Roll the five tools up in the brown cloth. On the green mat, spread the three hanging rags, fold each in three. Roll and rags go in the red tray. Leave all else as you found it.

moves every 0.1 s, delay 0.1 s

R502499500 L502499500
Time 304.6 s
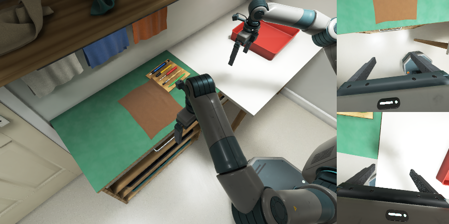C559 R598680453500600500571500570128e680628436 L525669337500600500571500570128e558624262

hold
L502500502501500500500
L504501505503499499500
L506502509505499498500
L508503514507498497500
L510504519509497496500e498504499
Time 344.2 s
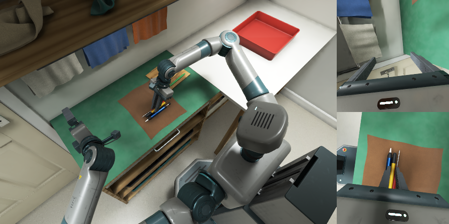C559 R484719393475594478433499574020e576653449 L411663343439542567529591469128e437664219

hold
hold
hold
hold
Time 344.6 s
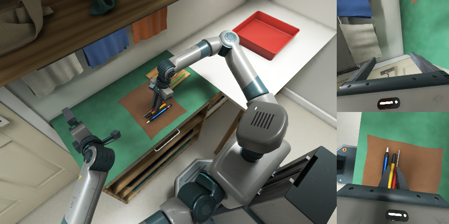C559 R484719393475594478433499574020e576653449 L411663343439542567529591469128e437664219

hold
R501498500
R501494500
R502489500
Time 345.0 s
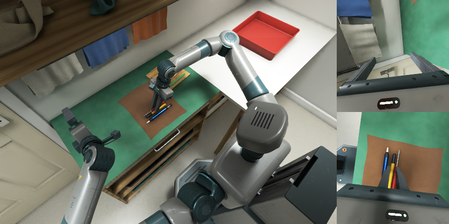C559 R484719393475594478433499574020e576653449 L411663343439542567529591469128e437664219

R502481501
R503477504e505488498
R509478517501500499500
R516483531502499498503
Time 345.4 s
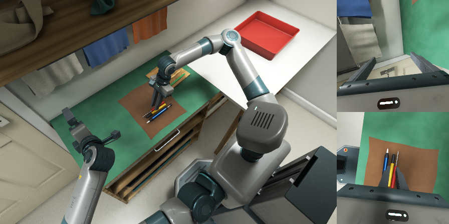C559 R484713394475594478433499574020e576650448 L411663343439542567529591469128e437664219

R521490544503498497500
R524495551503498496504e524501509
R525498553504498496500
R525498554504498495500
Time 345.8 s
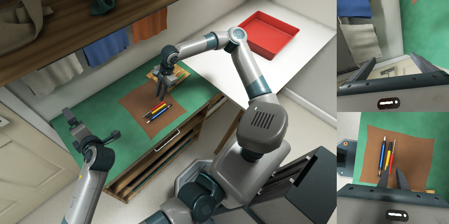C559 R491710409478596480431500573024e584649451 L411663343439542567529591469128e437664219

R526498553505498495500
R525499554504498495500
R525499554505498496503e519502505
R525499554504498496504e517501504
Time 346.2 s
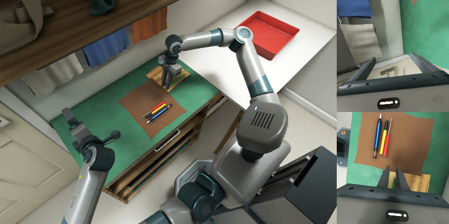C559 R499710428484597484429500571027e592650453 L411663343439542567529591469128e437664219

R525500553505498496500
R523503551504498496500
R517511544
R511518535502499498500
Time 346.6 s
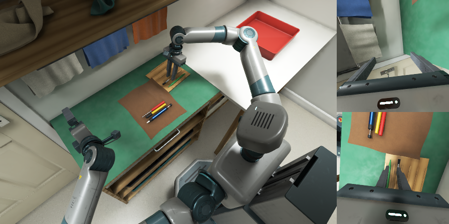C559 R507710446489599488428500569028e599651455 L411663343439542567529591469128e437664219

R506522525
R503521518
R502518511e499508502
R501514505
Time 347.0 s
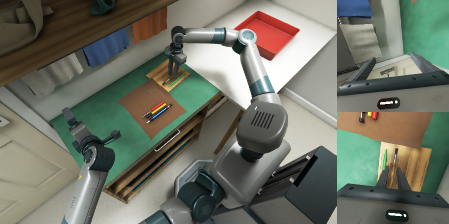C559 R509718455490599489427500569028e600656457 L411663343439542567529591469128e437664219

R501510501
R501507500
R501504500
hold
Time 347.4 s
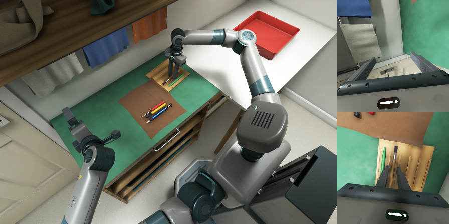C559 R509721455490599490427500569028e600657457 L411663343439542567529591469128e437664219

hold
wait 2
R501500500500500500497
hold
R501500500500500500497
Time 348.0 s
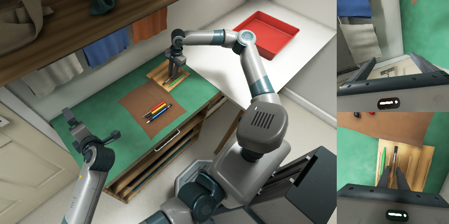C559 R509722455490599490427500569025e600658457 L411663343439542567529591469128e437664219

hold
R501500499500500500497
hold
R501500499500500500497
